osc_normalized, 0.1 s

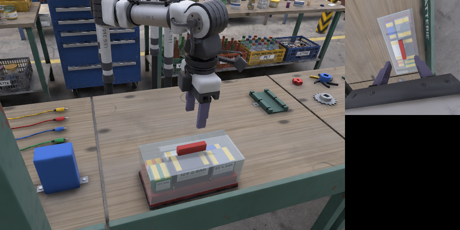R 879 -17 1038, 0 1 -100, 100 1 0, 60. Base. Camera 1349 -242 1413, -76 27 -59, 30 95 4

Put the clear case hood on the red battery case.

done
